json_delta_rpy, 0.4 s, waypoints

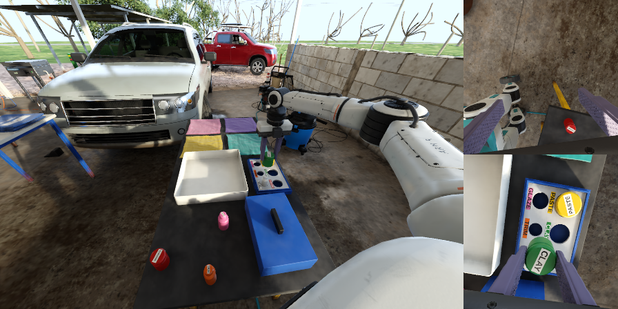R 546 -448 149, -1 1 -100, -36 -93 0, 48. L 320 320 338, 0 0 -100, 100 0 0, 128. Base. Head -29 37. Camera 146 -42 575, 70 -38 -61, -48 -88 0

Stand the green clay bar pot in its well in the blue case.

{"right": {"position": {"x": 2.2, "y": -48.0, "z": -38.3}, "rotation": {"roll": -0.3, "pitch": -0.1, "yaw": -1.3}, "grip": 0.32}, "left": {"position": {"x": 0.1, "y": 0.2, "z": 0.3}, "rotation": {"roll": 0.0, "pitch": 0.0, "yaw": -0.1}}, "base": {"forward": -0.1, "left": 0.0, "turn_left": 0.0}, "head": {"pan": 0.1, "tilt": 0.1}}
